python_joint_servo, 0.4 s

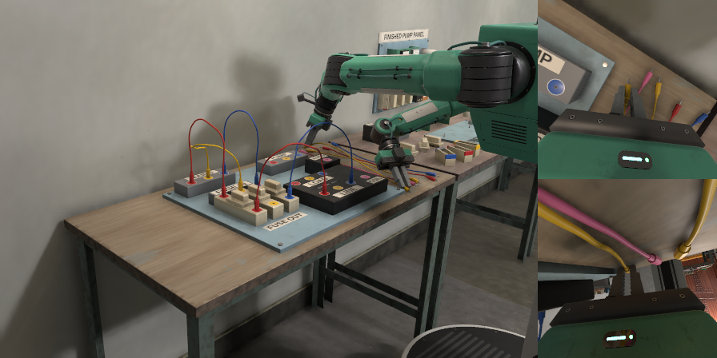R joints 65 22 -96 90 -60 76 -99, 391 17 3, -72 32 -62, -40 -92 -1, 11. L joints 85 1 -109 48 77 -66 -100, 802 33 46, 33 16 -93, 44 -90 1, 11. Torso joints 610. Base. Camera -464 1300 558, 71 -61 -34, -64 -76 2
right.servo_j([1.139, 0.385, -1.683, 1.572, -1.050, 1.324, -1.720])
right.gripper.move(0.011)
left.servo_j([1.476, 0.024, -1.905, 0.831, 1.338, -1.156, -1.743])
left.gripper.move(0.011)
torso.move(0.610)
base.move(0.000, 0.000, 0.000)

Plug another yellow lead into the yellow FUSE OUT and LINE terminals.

right.servo_j([1.161, 0.389, -1.674, 1.612, -1.048, 1.324, -1.682])
right.gripper.move(0.000)
left.servo_j([1.510, 0.082, -1.898, 0.931, 1.336, -1.182, -1.710])
left.gripper.move(0.000)
